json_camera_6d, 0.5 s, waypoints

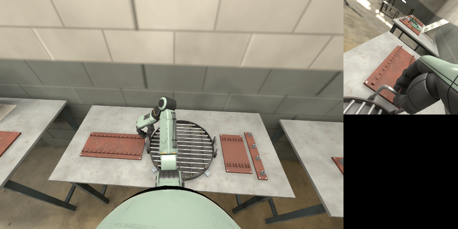R -147 118 868, -1 67 74, -100 -4 2, 5, tips 19 44 148, 31 68 150, 9 67 150, -13 52 67. Head -3 49. Camera 873, 0 -66 -75
{"arm": {"position": [-0.147, 0.118, 0.868], "rotation": [-0.042, 0.738, -0.674, -0.999, -0.039, 0.020], "gripper": 0.005, "thumb": [0.019, 0.044, 0.148], "index": [0.031, 0.068, 0.150], "middle": [0.009, 0.067, 0.150], "ring": [-0.013, 0.052, 0.067]}, "head": [-0.056, 0.849]}

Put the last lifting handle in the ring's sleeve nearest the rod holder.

{"arm": {"position": [-0.147, 0.133, 0.887], "rotation": [-0.042, 0.738, -0.673, -0.999, -0.039, 0.020], "gripper": 0.000, "thumb": [0.021, 0.059, 0.143], "index": [0.029, 0.061, 0.147], "middle": [0.008, 0.060, 0.146], "ring": [-0.013, 0.052, 0.067]}, "head": [-0.056, 0.849]}
